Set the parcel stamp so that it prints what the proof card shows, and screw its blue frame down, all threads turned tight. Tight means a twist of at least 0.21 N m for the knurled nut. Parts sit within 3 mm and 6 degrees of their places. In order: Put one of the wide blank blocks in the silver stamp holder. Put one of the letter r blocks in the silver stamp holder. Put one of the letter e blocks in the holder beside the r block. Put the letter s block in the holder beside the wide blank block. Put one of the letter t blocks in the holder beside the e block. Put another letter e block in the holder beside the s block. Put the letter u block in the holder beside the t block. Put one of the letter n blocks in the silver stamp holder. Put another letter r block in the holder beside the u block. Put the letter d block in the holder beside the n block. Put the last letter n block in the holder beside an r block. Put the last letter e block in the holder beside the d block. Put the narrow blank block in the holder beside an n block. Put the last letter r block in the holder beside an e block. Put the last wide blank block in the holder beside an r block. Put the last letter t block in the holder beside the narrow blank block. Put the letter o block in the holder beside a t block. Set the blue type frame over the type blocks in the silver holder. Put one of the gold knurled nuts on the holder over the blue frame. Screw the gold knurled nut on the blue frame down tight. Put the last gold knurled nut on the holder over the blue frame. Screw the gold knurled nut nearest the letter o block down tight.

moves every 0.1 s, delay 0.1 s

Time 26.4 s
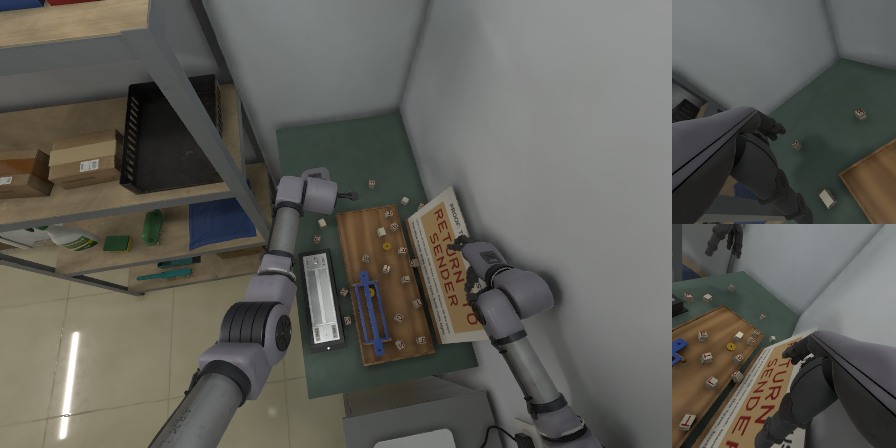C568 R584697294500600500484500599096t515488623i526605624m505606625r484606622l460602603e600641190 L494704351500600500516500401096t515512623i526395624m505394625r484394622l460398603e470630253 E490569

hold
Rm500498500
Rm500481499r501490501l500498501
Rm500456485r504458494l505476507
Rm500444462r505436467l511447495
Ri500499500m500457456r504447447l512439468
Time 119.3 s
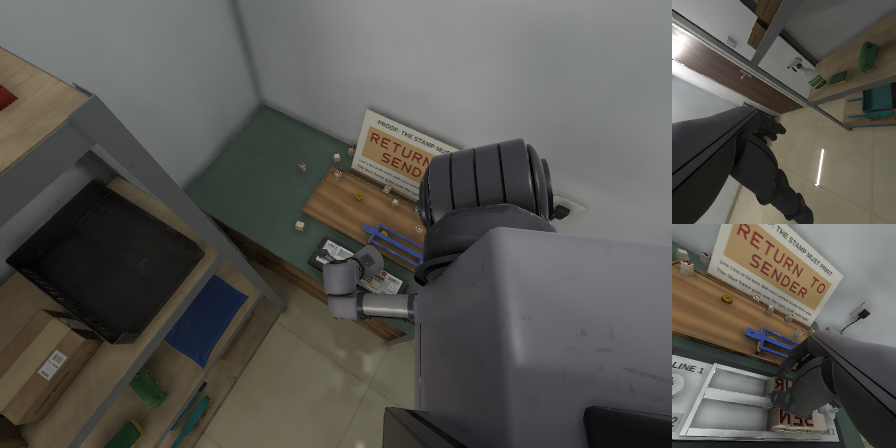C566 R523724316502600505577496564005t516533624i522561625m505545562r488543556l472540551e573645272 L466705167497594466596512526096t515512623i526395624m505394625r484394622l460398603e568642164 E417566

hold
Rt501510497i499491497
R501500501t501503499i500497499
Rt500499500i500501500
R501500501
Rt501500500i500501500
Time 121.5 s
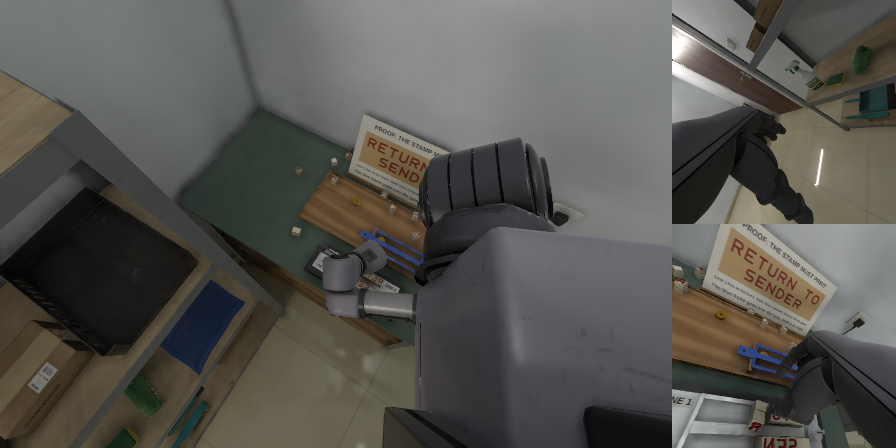C566 R519711321502600505577496563016t515525624i522568626m505544574r489540566l473538559e572641276 L461702173497594466596512526096t515512623i526395624m505394625r484394622l460398603e563639169 E417566

B485459499
B490471499
B496486500
hold
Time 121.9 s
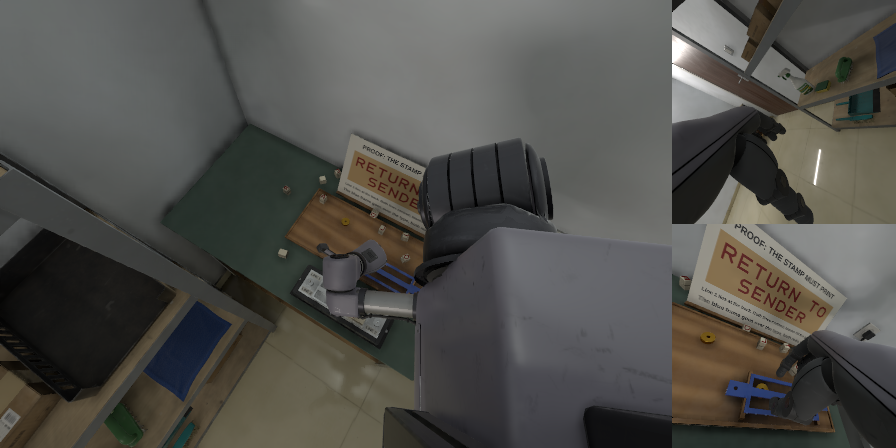C566 R523713321502600505578495562016t515525624i522568626m505544574r489540566l473538559e574643275 L464705174497594466596512525096t515512623i526395624m505394625r484394622l460398603e565642168 E417566

hold
hold
hold
hold
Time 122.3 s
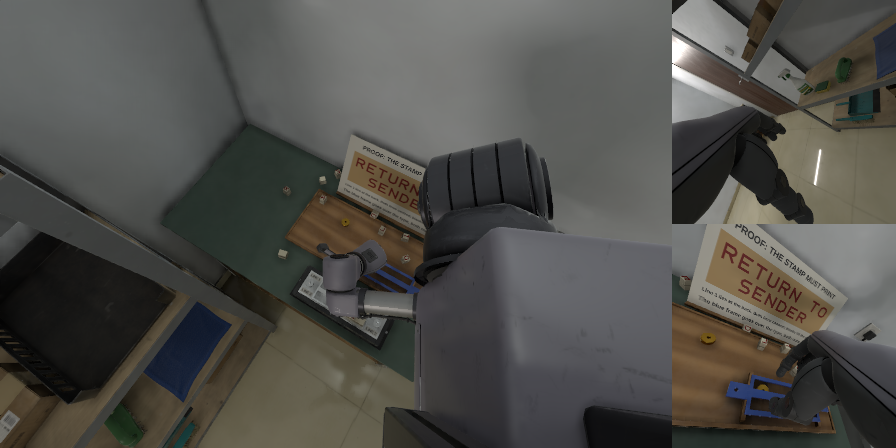C566 R520710321502600504577496563016t515525624i522568626m505544574r489540566l473538559e573641276 L462702173497594466596512526096t515512623i526395624m505394625r484394622l460398603e564639169 E417566

hold
R499492501500499500500t500501500i500498500
R496485502500496500500t501506499i500493498m500500499r500500499
R489486504500488501500t500501500i500499500m500499500r500500501
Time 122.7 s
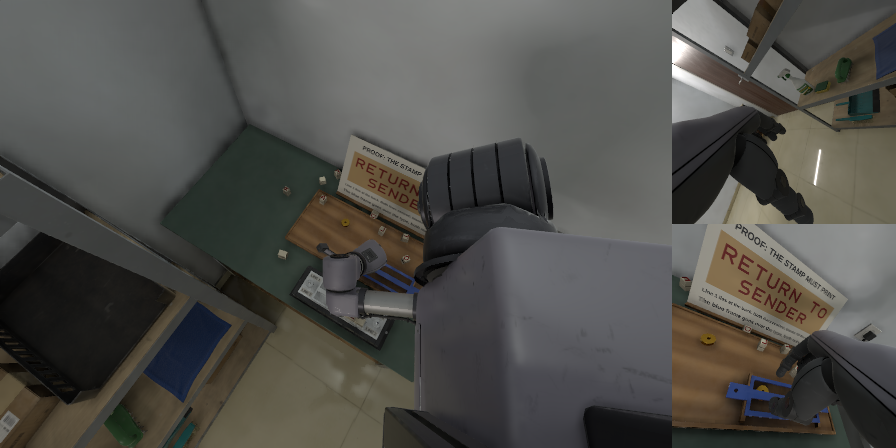C566 R520708321502600504576496564016t515525624i522567626m505544574r489540566l473538559e573640275 L462702173497594466596512526096t515512623i526395624m505394625r484394622l460398603e564639169 E417566

R482491508501479501500t500501500m500499500
R476496512501472502500m500500501r500500501
R472499513501468502500
R471500514501467502500
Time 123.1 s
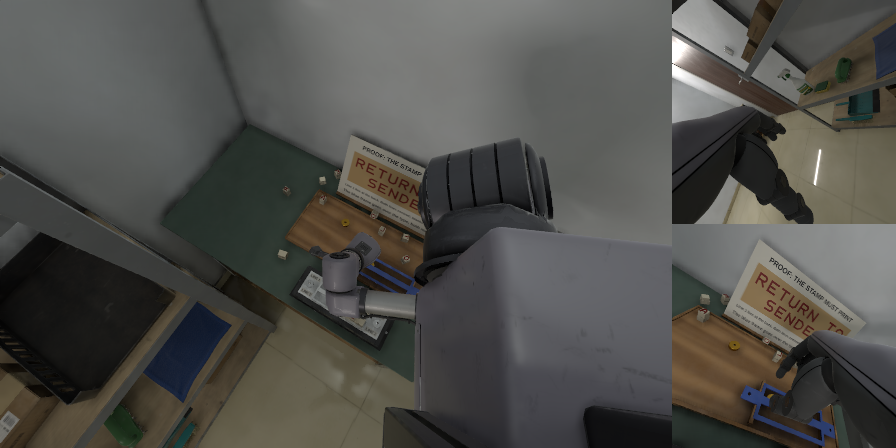C566 R511705325498600505551497586013t515527624i522566626m505543574r489540566l473538559e574640275 L462702173497594466596512526096t515512623i526395624m505394625r484394622l460398603e564639169 E417566

R470500514500467503500
R470500514500467503500
R470500515500465503500
R471500514499466503500
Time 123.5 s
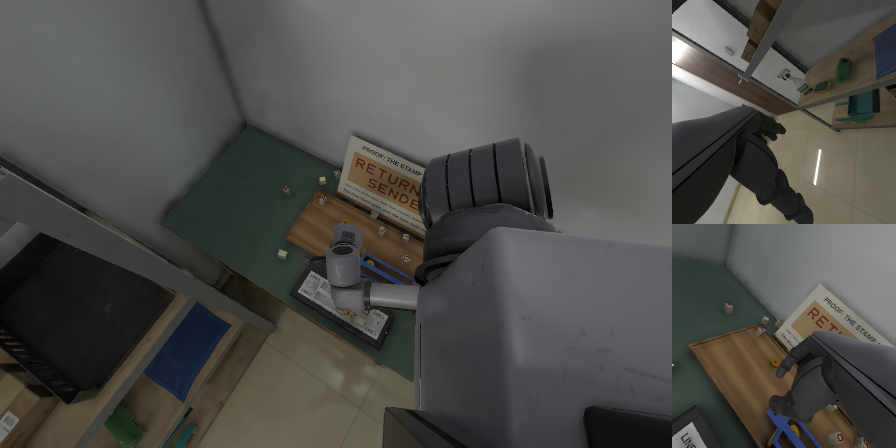C566 R500705330494600503511497599013t515527624i522566626m505543575r489540566l473538559e576640280 L462702173497594466596512526096t515512623i526395624m505394625r484394622l460398603e564639169 E417566

R471500514498467503500
R471500514498466503500
R473500515499466502500
R476500515498466502500
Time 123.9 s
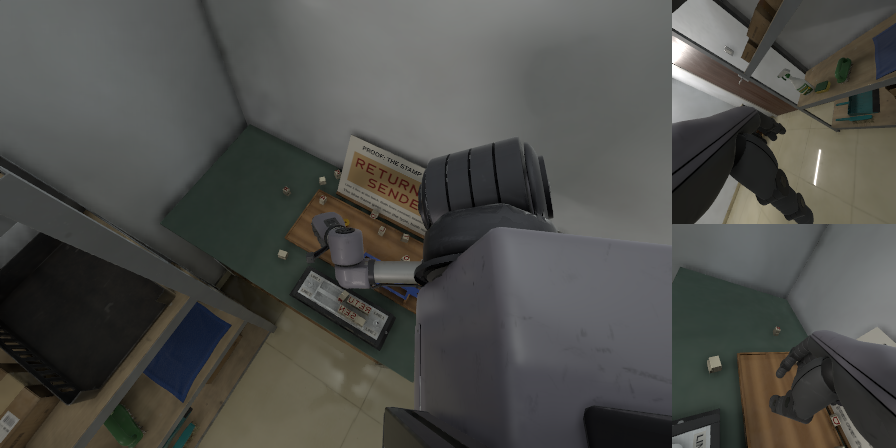C566 R487705336490599497461499592013t515527624i522566626m505543575r489540566l473538559e579639296 L462702173497594466596512526096t515512623i526395624m505394625r484394622l460398603e564639169 E417566

R479500514497467502500
R482500514498466501500
R485501514498466501500
R489501513497467501500
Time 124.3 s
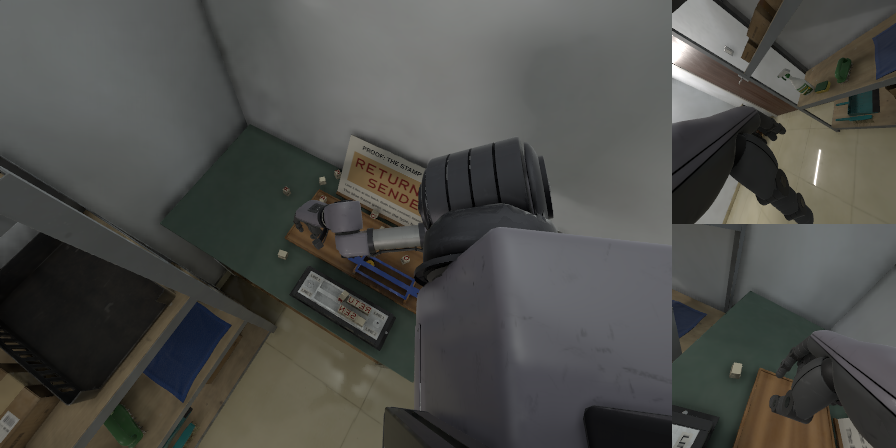C566 R478705342492599490421500561013t515527624i522566626m505543575r489540566l473538559e578635317 L462702173497594466596512526096t515512623i526395624m505394625r484394622l460398603e564639169 E417566

R492501513497467501500
R496502513497467500500
R499503513497467499500
R502503513497466499500
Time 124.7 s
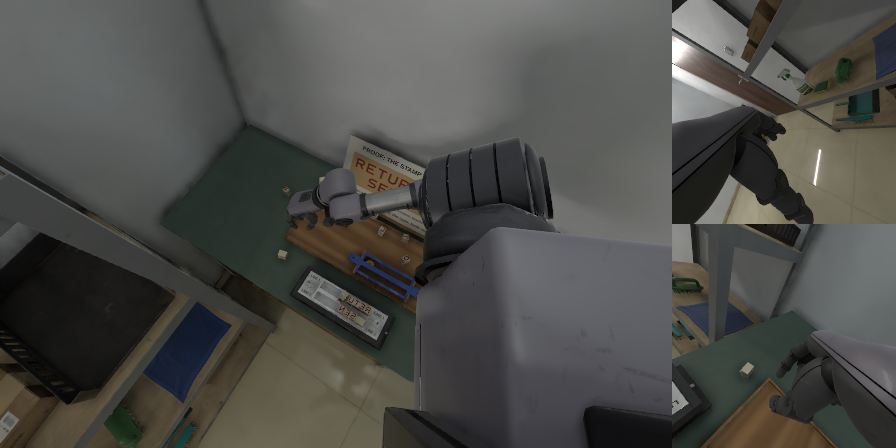C566 R474706347498599484401500516013t515527624i522566626m505543575r489540566l473538559e573626338 L462702173497594466596512526096t515512623i526395624m505394625r484394622l460398603e564639169 E417566

R505502512498466499500
R510502511498466498500
R514502510497466498500
R517502510497466498500
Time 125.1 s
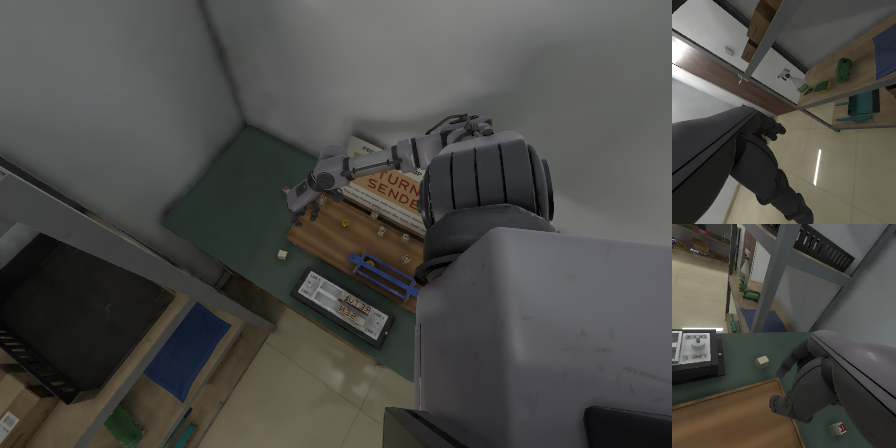C566 R477708352508598483406502467013t515527624i522566626m505543575r489540566l473538559e563618353 L462702173497594466596512526096t515512623i526395624m505394625r484394622l460398603e564639169 E417566

R520503509498466498500
R525504508498466497500
R530505508498466497500
R533504508499466497500
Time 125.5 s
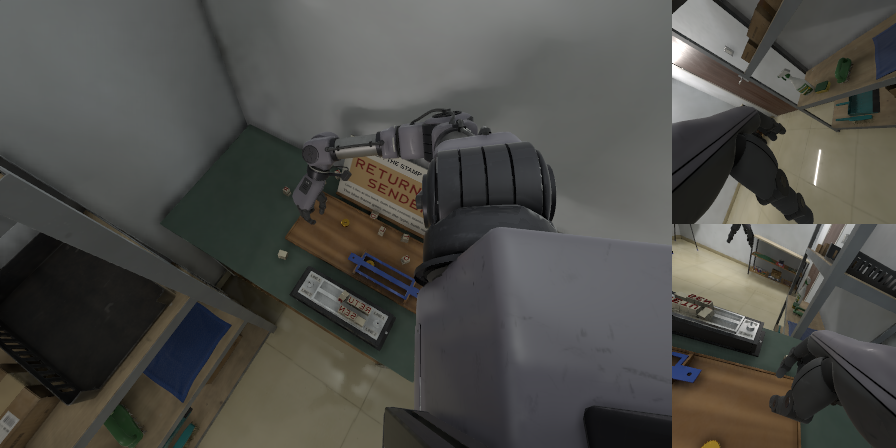C566 R486709356518598487434502425013t515527624i522566626m505543575r489540566l473538559e554619355 L462702173497594466596512526096t515512623i526395624m505394625r484394622l460398603e564639169 E417566

R535505508500466496500
R535505507500466496500
R535505507500466496500
R536505507501467496500
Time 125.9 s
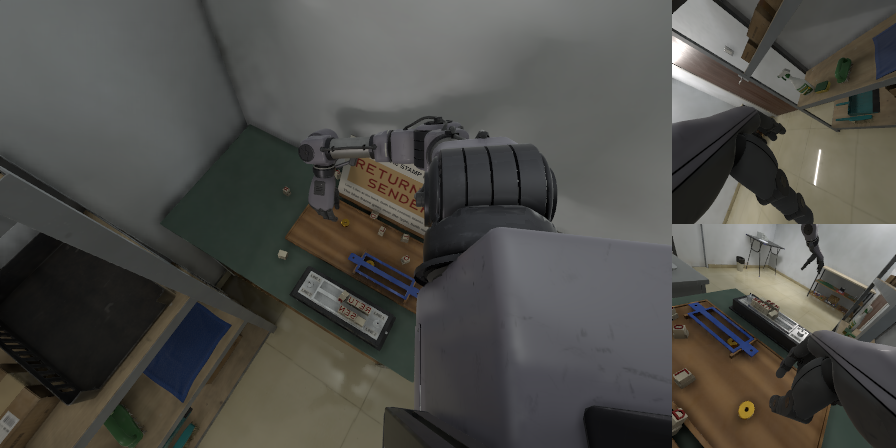C566 R500711360525597498478503402013t515527624i522566626m505543575r489540566l473538559e551623353 L462702173497594466596512526096t515512623i526395624m505394625r484394622l460398603e564639169 E417566

R536505507501467497500
R537505507501466497500
R536505507502466497500
R535509507502467497500
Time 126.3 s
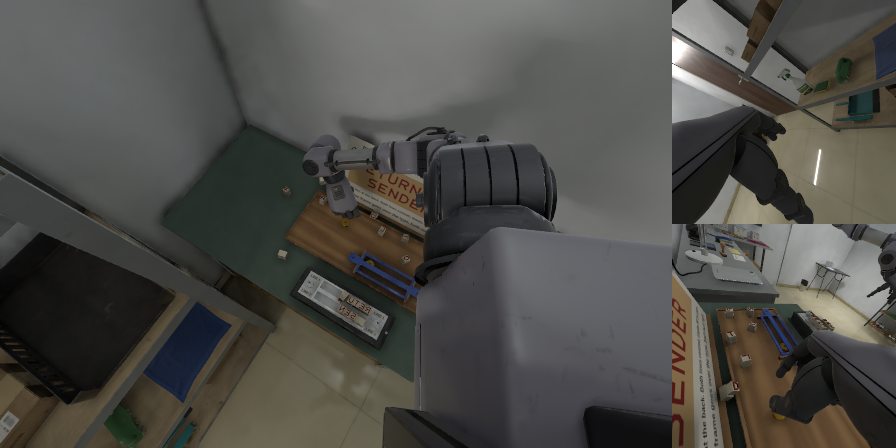C566 R515713364525596512527504404013t515527624i522566626m505543575r489540566l473538559e553626349 L462702173497594466596512526096t515512623i526395624m505394625r484394622l460398603e564639169 E417566

R533513506502471497500
R524521504502479498500
R514527502502488499500
R506524500501494499500
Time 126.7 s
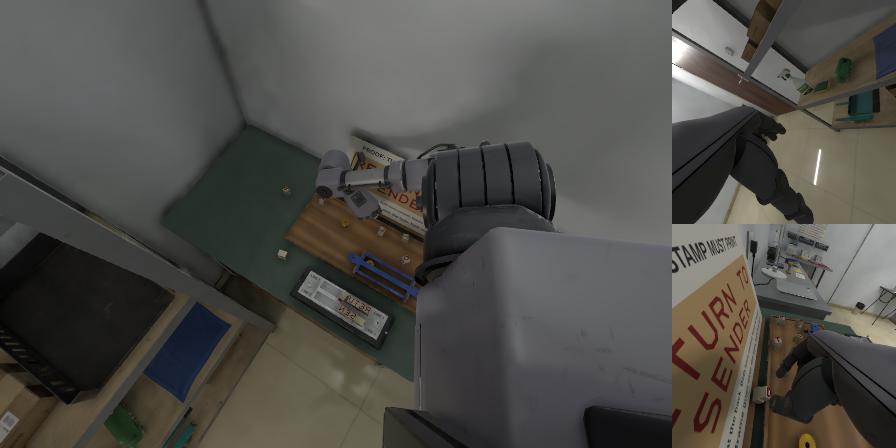C566 R529721367520595524565505424013t515527624i522566626m505543575r489540566l473538559e558633339 L462702173497594466596512526096t515512623i526395624m505394625r484394622l460398603e564639169 E417566

R501515500
R500507500501500500500
hold
hold
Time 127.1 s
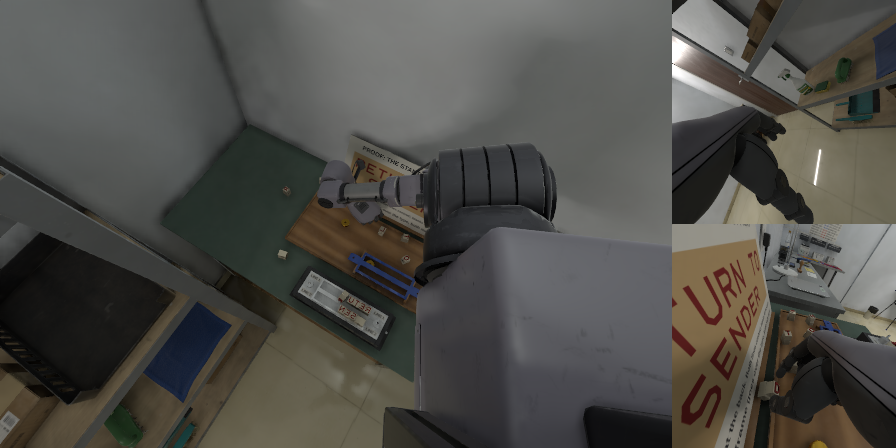C566 R529726367519595525568505427013t515527624i522566626m505543575r489540566l473538559e556636336 L462702173497594466596512526096t515512623i526395624m505394625r484394622l460398603e564639169 E417566

hold
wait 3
R500500499
hold
hold
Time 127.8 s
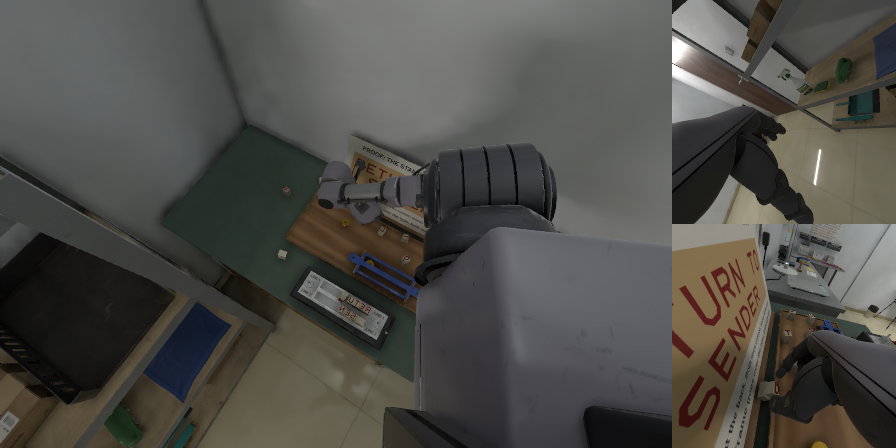C566 R529726367519595525567506426013t515527624i522566626m505543575r489540566l473538559e556636336 L462702173497594466596512526096t515512623i526395624m505394625r484394622l460398603e564639169 E417566

hold
R500493500
R500485500
R500474501
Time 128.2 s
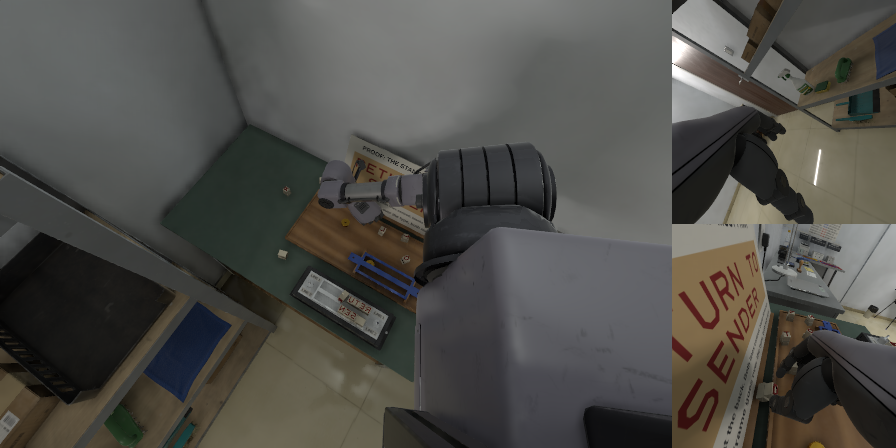C566 R529724367519595525568506426013t515527624i522566626m505543575r489540566l473538559e557635336 L462702173497594466596512526096t515512623i526395624m505394625r484394622l460398603e564639169 E417566

R500467501
R500471501
R500480500
R500490499
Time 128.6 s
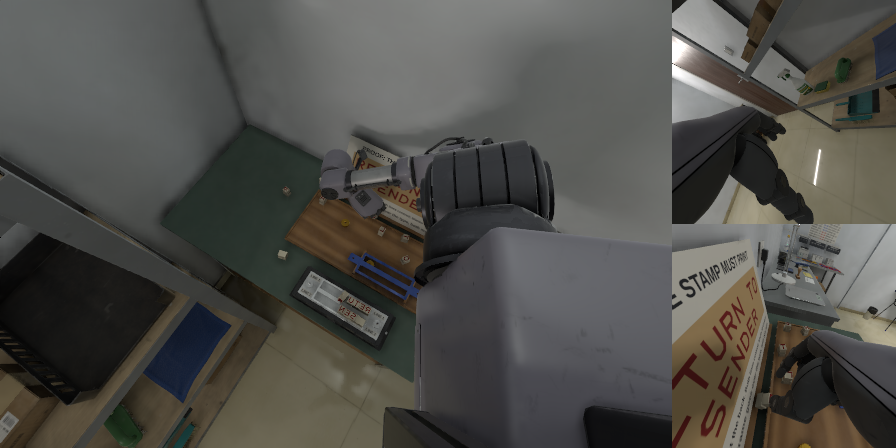C566 R529712367519595526568506427013t515527624i522566626m505543575r489540566l473538559e563626344 L462702173497594466596512526096t515512623i526395624m505394625r484394622l460398603e564639169 E417566

hold
hold
R499500500
hold
hold
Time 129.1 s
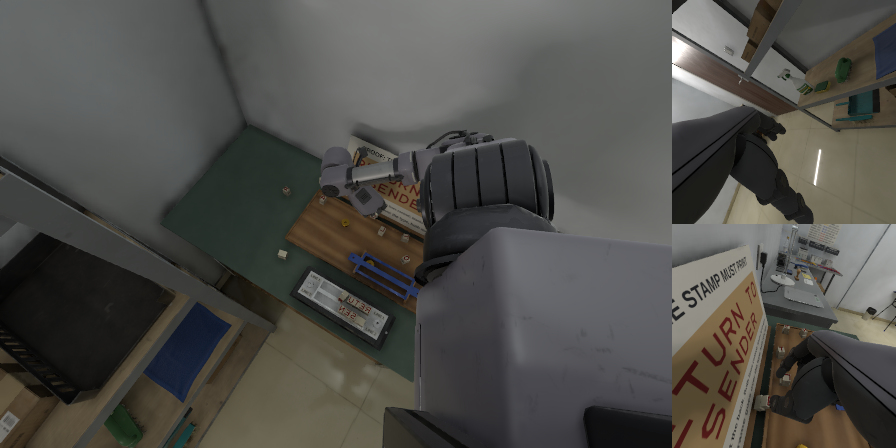C566 R529711367519595525567506426013t515527624i522566626m505543575r489540566l473538559e564624347 L462702173497594466596512526096t515512623i526395624m505394625r484394622l460398603e564639169 E417566

B500499505
B499496519
B497492537
B496488551
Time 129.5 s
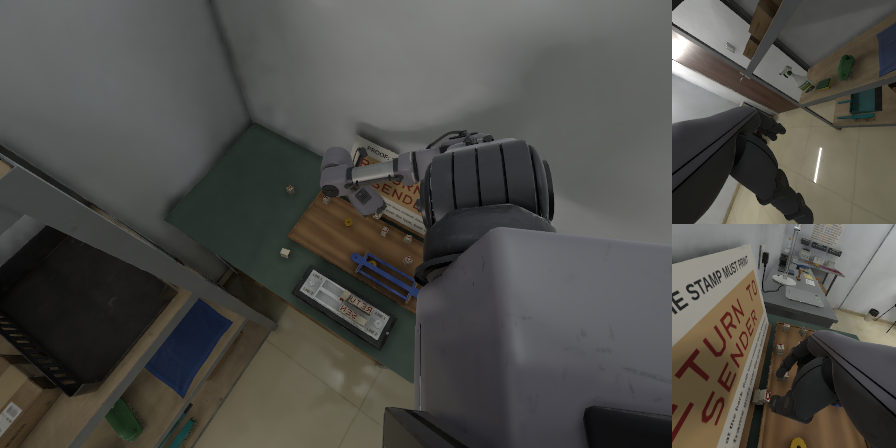C566 R525711367519595526570506429013t515527624i522566626m505543575r489540566l473538559e561624348 L465702171498594466595512529096t515512623i526395624m505394625r484394622l460398603e567639171 E417566

B497486555
B497488549
B498491537
B499495519
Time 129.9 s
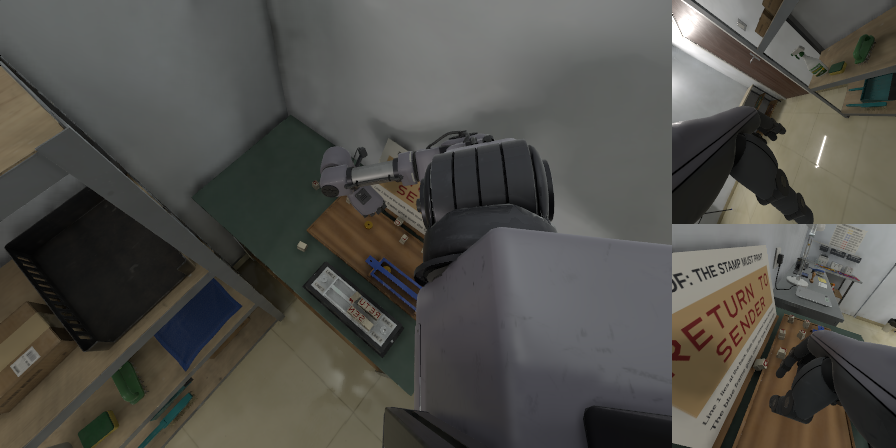C566 R528713366519595526569506428013t515527624i522566626m505543575r489540566l473538559e564627346 L465705171497594466595512527096t515512623i526395624m505394625r484394622l460398603e566642168 E417566

hold
hold
hold
hold
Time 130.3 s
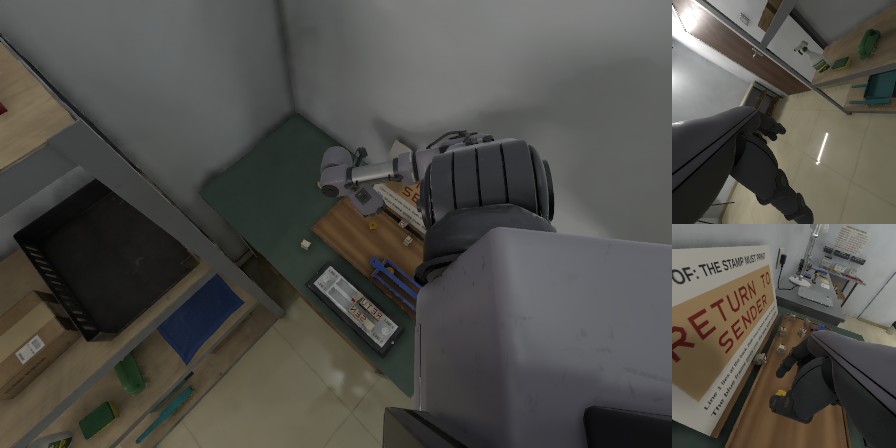C566 R532713365520595525567506426013t515527624i522566626m505543575r489540566l473538559e567627345 L463704172496594466596512525096t515512623i526395624m505394625r484394622l460398603e564642167 E417566

hold
R500492498i500499500
R499485495499501500500
R496487484498503501500
R492492470496505502500
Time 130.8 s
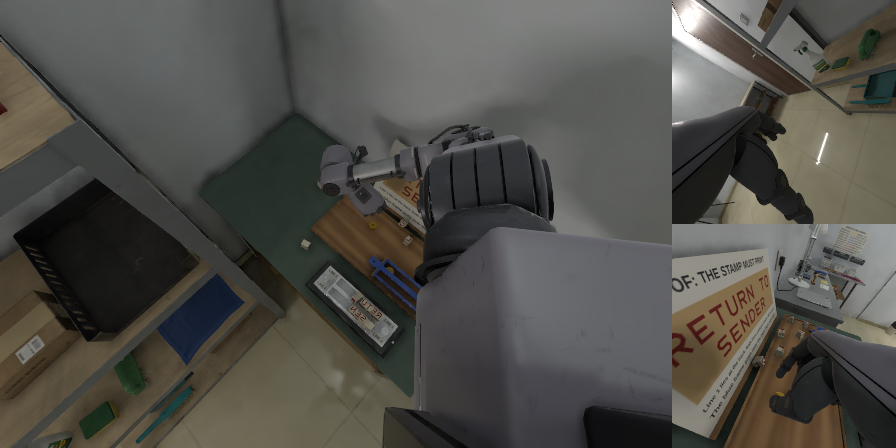C566 R531710365520595525566506425013t515527624i522566626m505543575r489540566l473538559e568624347 L463704172497594466596512525096t515512623i526395624m505394625r484394622l460398603e564642167 E417566

R489497454494506503500
R488499446493508504500
R487501442493509504500
R487501444494509504500
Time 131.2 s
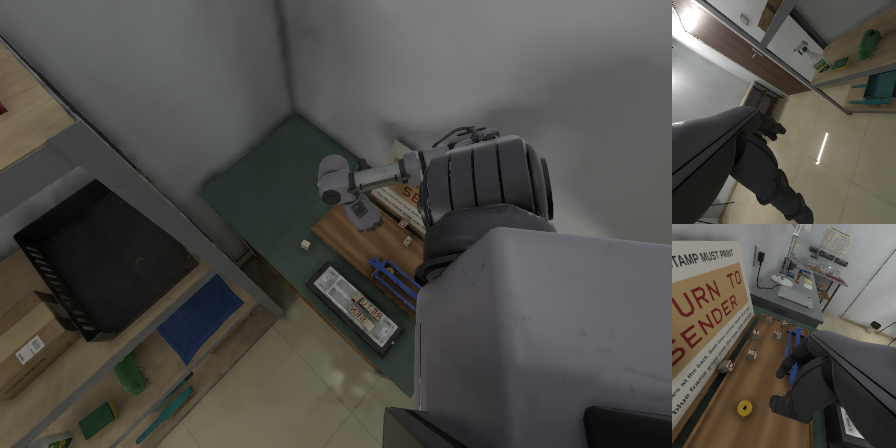C566 R527708346517597516559503420013t515527624i522565626m505543575r489540566l473538559e571625344 L463704172497594466596512525096t515512623i526395624m505394625r484394622l460398603e564642167 E417566

R486501442493509505500
R486501442493509505500
R486501442494509505500
R487501443494509505500
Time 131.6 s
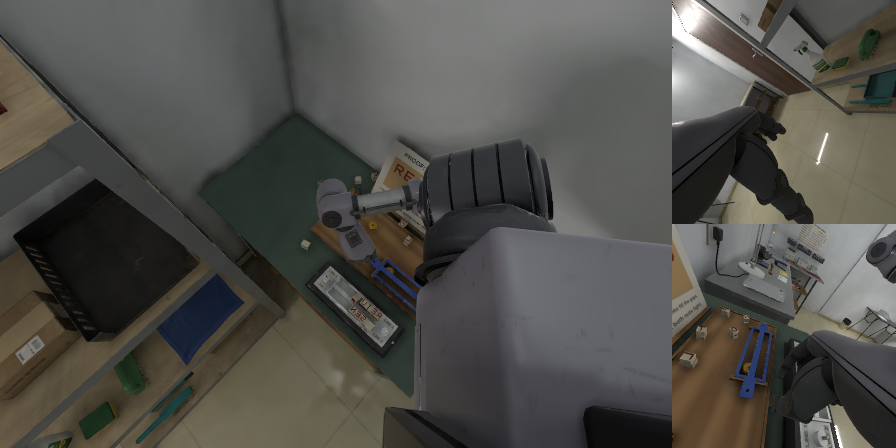C566 R520708318511599504547498412013t515527624i522565626m505543575r489540566l473538559e575636326 L463704172497594466596512525096t515512623i526395624m505394625r484394622l460398603e564642167 E417566

R488502445494508505500
R489504451495507505500
R492512466497505503500
R495520481498504502500
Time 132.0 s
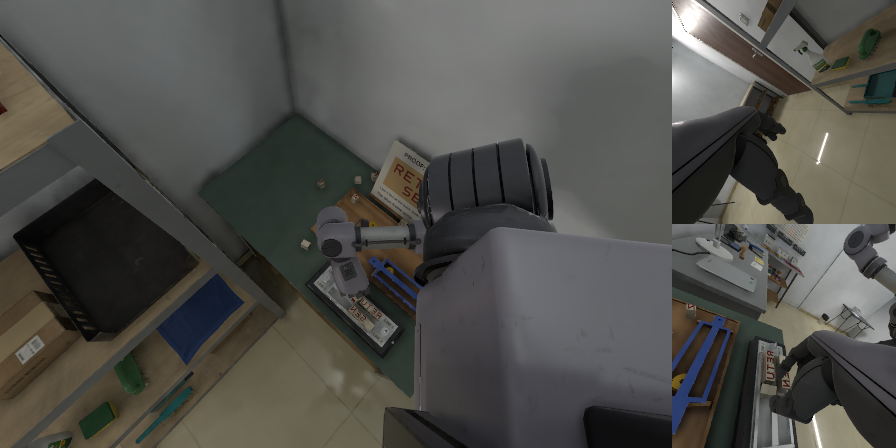C566 R515709298505600496538495407013t515527624i522565626m505543575r489540566l473538559e576642309 L463704172496594466596513525096t515512623i526395624m505394625r484394622l460398603e564642167 E417566

R498520492
R500513499
R500507500
hold
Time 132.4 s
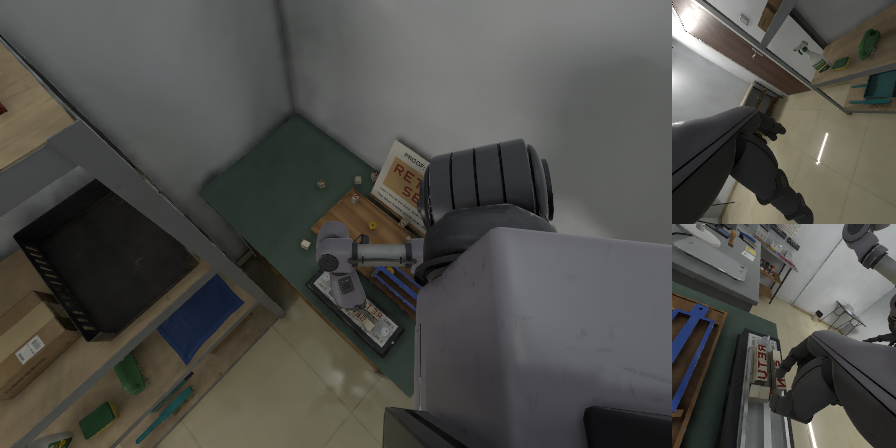C566 R514717293503600494534494406013t515527624i522565626m505543575r489540566l473538559e574644301 L463704172496594466596512525096t515512623i526395624m505394625r484394622l460398603e564642167 E417566

hold
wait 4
R500500501
hold
hold
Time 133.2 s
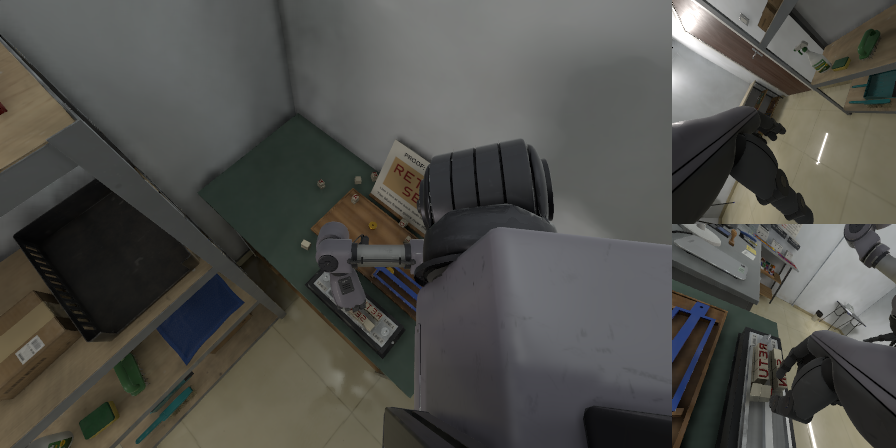C566 R514717293503600495534494406013t515527624i522565626m505543575r489540566l473538559e573644301 L463704172496594466596512525096t515512623i526395624m505394625r484394622l460398603e564642167 E417566

hold
R500506500
R500512500499501500500
R500513500
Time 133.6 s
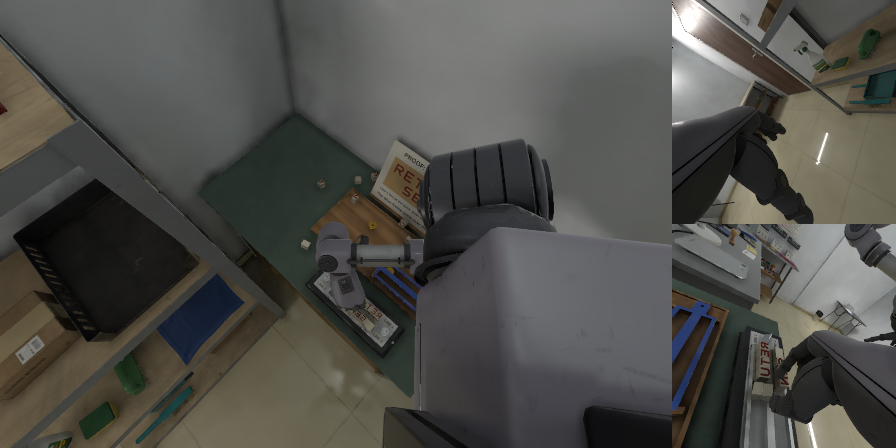C566 R514719293503600494534494406013t515527624i522565626m505543575r489540566l473538559e573645301 L463704172496594466596512525096t515512623i526395624m505394625r484394622l460398603e564642167 E417566

R500511500t500501500i500497500
R500510500t500504500i499494500
R499508500
R500505500t500504500i499494500
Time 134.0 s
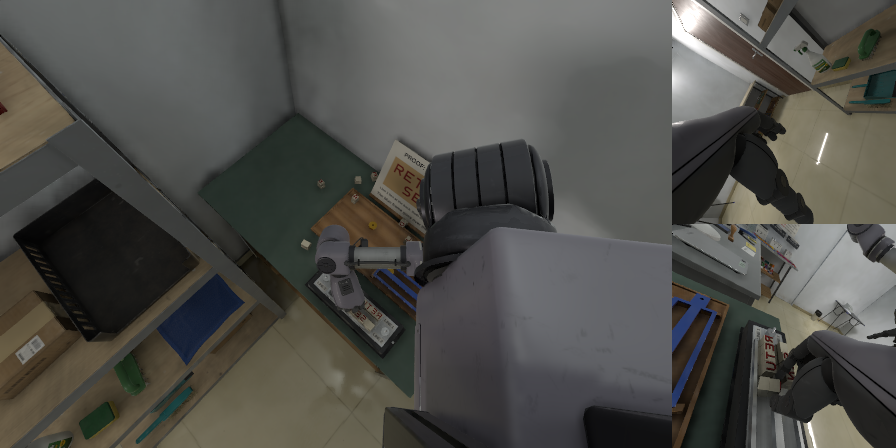C566 R514724293503600493534493406009t515529624i522562626m505543575r489540566l473538559e571646300 L463704172496594466596512525096t515512623i526395624m505394625r484394622l460398603e564642167 E417566

R500502500t500504500i499494499
Rt500503499m500500499r500500499
Rt501508497i499491496m500500497r500500497l500500498
Rt502513496i499486494
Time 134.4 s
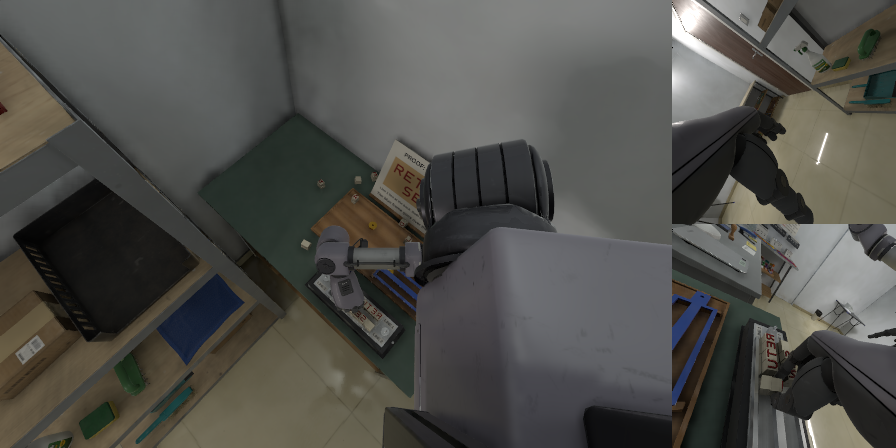C566 R513725293503600494534493406006t515530624i521559626m505544574r489540566l473538559e571646300 L463704172497594466596512525096t515512623i526395624m505394625r484394622l460398603e564642167 E417566

Rt502514496m500500497r500500497l500500497
Rt502514496i499487495m500500497r500500497
Rm500500497l500500498
R500499500t503514496m500500497r500500497l500500498
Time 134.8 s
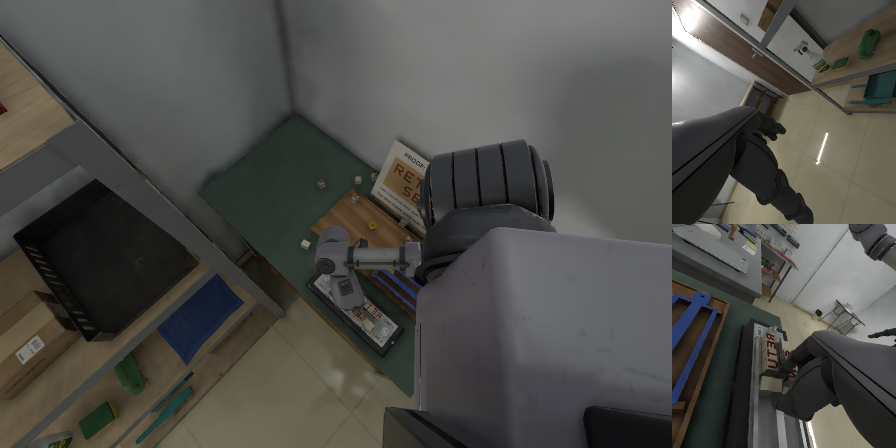C566 R513725293503600494534493406005t514531624i521558625m505544570r489540562l473538556e571646300 L463704172497594466596512525096t515512623i526395624m505394625r484394622l460398603e564642167 E417566

R500494500
R500488500m500500497r500501497l500501498
R500484501500500501500
R499483501500501501500m500500497r500501497l500501498
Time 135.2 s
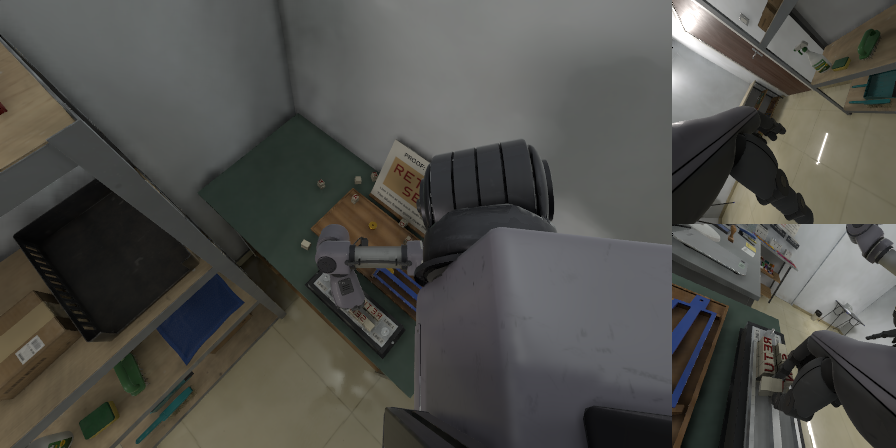C566 R513721293503600494534493406005t514531624i521558625m505544567r488541559l473538554e572645300 L463704172497594466596512525096t515512623i526395624m505394625r484394622l460398603e564642167 E417566

R498483502499501501500
R496484503498502502500m500500497r500501498l500501498
R493485507498503503500
R489486511497505505500
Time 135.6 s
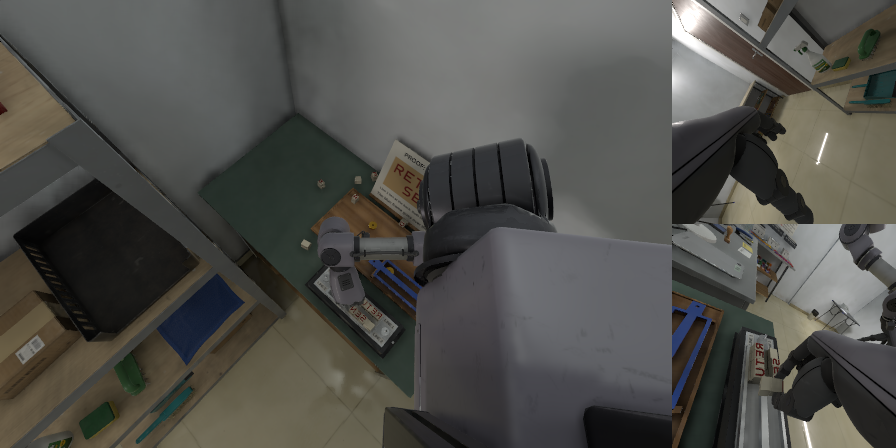C566 R512714294500600492531493405005t514531624i521558625m505544564r488542556l472539552e575643305 L463704172497594466596512525096t515512623i526395624m505394625r484394622l460398603e564642167 E417566

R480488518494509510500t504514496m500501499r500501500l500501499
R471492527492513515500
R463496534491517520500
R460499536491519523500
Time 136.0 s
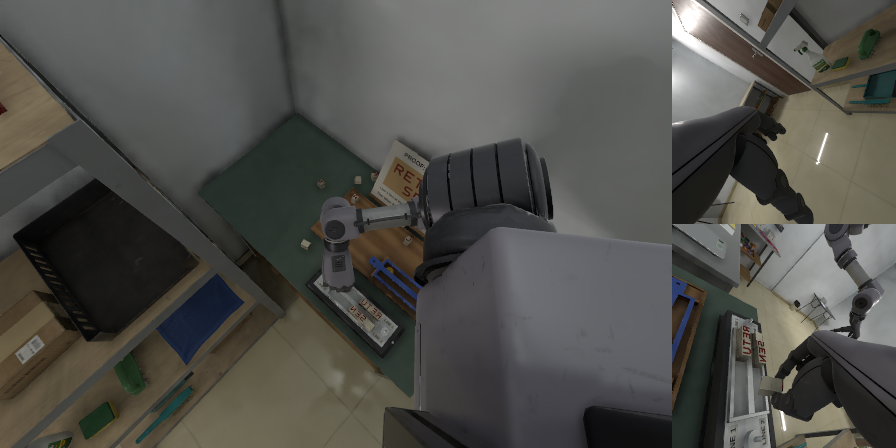C566 R501709303482597485519489402005t514531624i521558625m505544563r488543556l472540551e576636325 L463705173497594467596512525096t515512623i526395624m505394625r484394622l460398603e564642167 E417566

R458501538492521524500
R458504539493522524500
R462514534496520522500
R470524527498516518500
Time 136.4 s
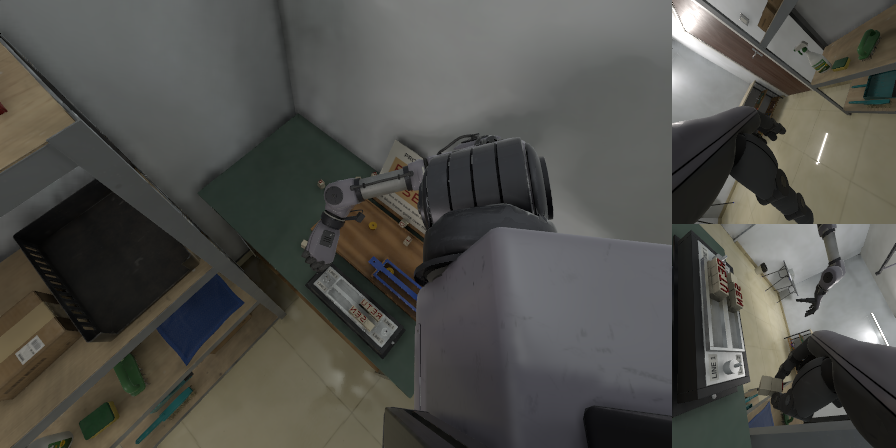C566 R481711320443581488492479403005t515531624i521558625m505545562r488543556l472540551e571627342 L463705173496594467596512525096t515512623i526395624m505394625r484394622l460398603e564642167 E417566

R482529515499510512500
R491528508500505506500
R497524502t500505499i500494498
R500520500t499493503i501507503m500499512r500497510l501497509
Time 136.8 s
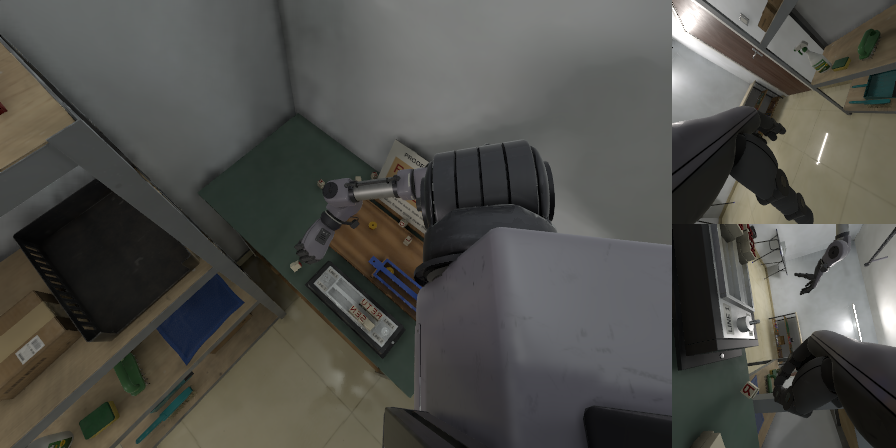C566 R475721325433574493485477404000t516540622i521550622m505545562r488543556l472540551e566633337 L463704172496594466596512525096t515512623i526395624m505394625r484394622l460398603e564642167 E417566

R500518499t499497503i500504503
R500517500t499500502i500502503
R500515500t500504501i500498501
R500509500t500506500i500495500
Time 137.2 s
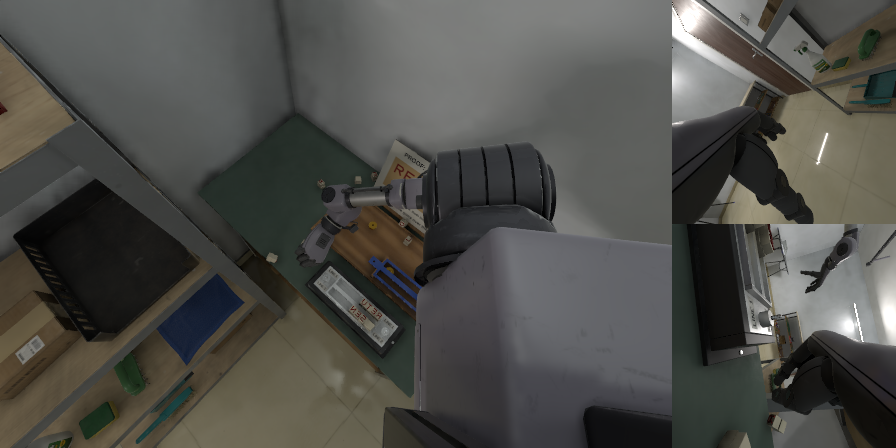C566 R475730325433574493485477404000t515538625i521553626m505543574r489540566l473537559e560639332 L463704172496594466596512525096t515512623i526395624m505394625r484394622l460398603e564642167 E417566

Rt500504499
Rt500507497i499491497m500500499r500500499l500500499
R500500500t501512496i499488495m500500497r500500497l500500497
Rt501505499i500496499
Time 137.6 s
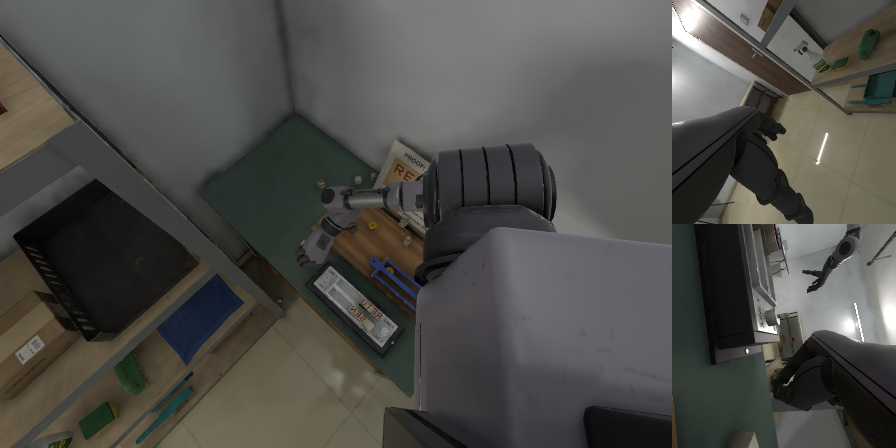C566 R475730325433574493485477404000t514540624i521548625m505544573r489540565l473537558e559639332 L463704172496594466596512525096t515512623i526395624m505394625r484394622l460398603e564642167 E417566

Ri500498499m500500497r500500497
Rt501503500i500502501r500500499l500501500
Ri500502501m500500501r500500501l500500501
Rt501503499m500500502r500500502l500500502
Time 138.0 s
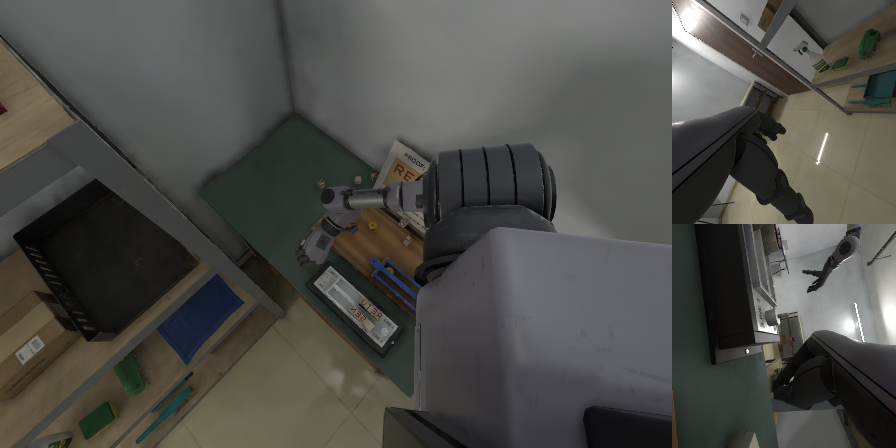C566 R475730325433574493485477404000t514539625i521549625m505544571r489540562l473538557e559639331 L463704172496594466596512525096t515512623i526395624m505394625r484394622l460398603e564642167 E417566

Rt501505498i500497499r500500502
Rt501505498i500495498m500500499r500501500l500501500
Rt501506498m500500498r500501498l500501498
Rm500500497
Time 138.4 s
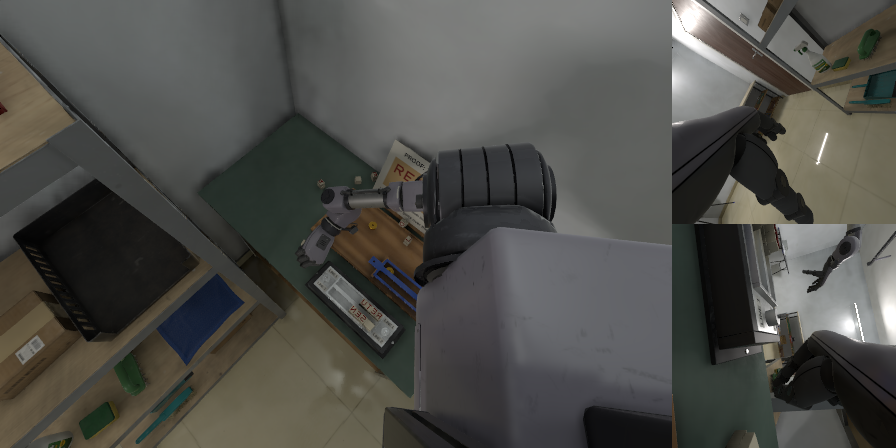C566 R475730325433574493485477404000t514541624i521550626m505544572r489541564l473538558e559639331 L463704172496594466596512525096t515512623i526395624m505394625r484394622l460398603e564642167 E417566

R500499500t501505499r500500498l500500498
R500495500t501500500i500501500m500500499r500499500l500500499
R500489501t501490500i501510501m500500503r500499502l500499502
R500481501t501483500i502518501m500500504r500499504l500499503
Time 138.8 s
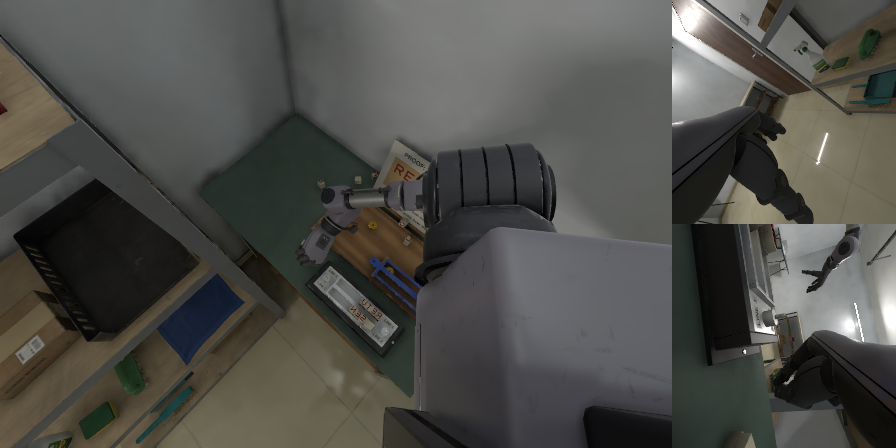C566 R475729325433574493485477404000t514541624i521552626m505544570r489540562l473538556e560639332 L463704172496594466596512525096t515512623i526395624m505394625r484394622l460398603e564642167 E417566

R500475500t501483500i502516500m500500504l500499503
R500481499500500499500t500489500l500500502
R500491499499499497500t500496500
R499496498499499494500
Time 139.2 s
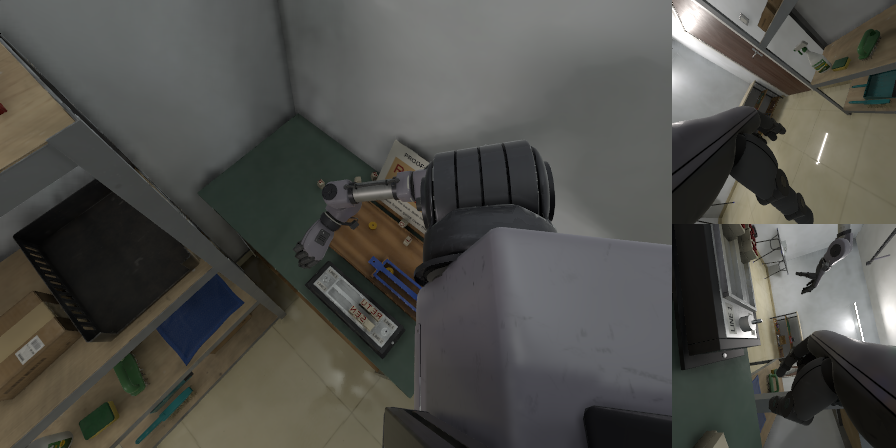C566 R475721325435575493484478404017t515524624i522568626m505544574r489540566l473537559e565634336 L463705172497594466596512525096t515512623i526395624m505394625r484394622l460398603e564642167 E417566

R497496497500500491500
R498496497500501488500
R497496496500502487500
R496495496501504487500
